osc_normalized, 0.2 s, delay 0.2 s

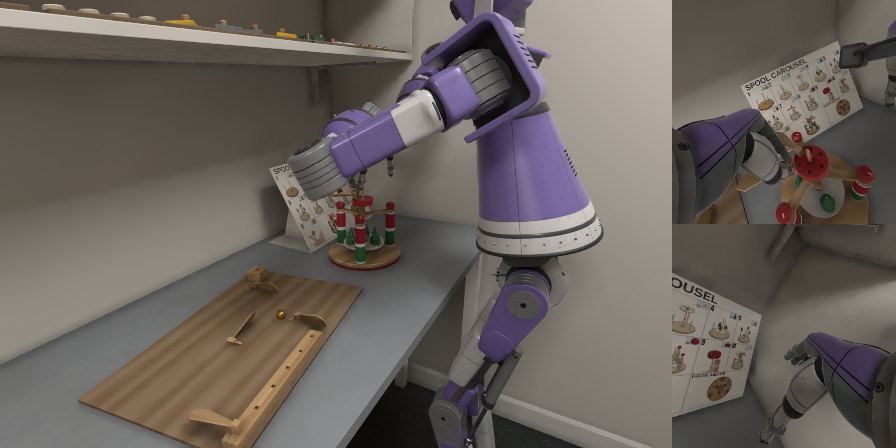R 411 -259 252, 27 -32 -91, 59 -69 42, 96, tips 15 -12 123, 21 106 124, 4 106 125, -13 107 122. L 378 3 236, -4 -26 -96, -99 14 0, 1, tips 15 -35 124, 16 -57 125, 7 -45 63, -10 -44 55. Base. Camera -171 945 501, 52 -79 -33, -84 -54 -4

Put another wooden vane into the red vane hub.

[0.000, 0.000, 0.000, 0.000, 0.000, 0.000, -1.00, 0.000, 0.000, 0.000, 0.000, 0.000, 0.000, 0.000, 0.000, 0.000, 0.000, 0.000, 0.000, 0.002, -0.001, -0.001, 0.000, 0.000, 0.000, 1.00, 0.000, 0.000, 0.000, 0.000, 0.000, 0.000, 0.000, 0.000, 0.000, 0.000, 0.000, 0.000, 0.000, 0.000, 0.000]
